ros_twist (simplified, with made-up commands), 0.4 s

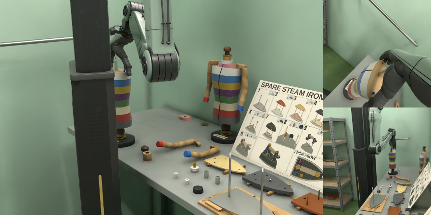R -8 354 295, 2 1 -100, -48 88 0, 115, tips 20 -28 138, 28 141 139, 5 142 140, -16 142 136. Base. Camera -172 -1252 598, 20 94 -27, 98 -22 -2

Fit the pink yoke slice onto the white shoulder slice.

twist: {linear: {x: 0.084, y: 0.049, z: 0.061}, angular: {x: -0.03, y: 0.02, z: -0.16}}
gripper: {position: 0.115}
thumb: {thumb_x: 0.000, thumb_y: 0.000, thumb_z: 0.000}
index: {index_x: 0.000, index_y: 0.000, index_z: 0.000}
middle: {middle_x: 0.000, middle_y: 0.000, middle_z: 0.000}
ring: {ring_x: 0.000, ring_y: 0.000, ring_z: 0.000}
cmd_vel: {linear: {x: 0.000, y: 0.000}, angular: {z: 0.000}}
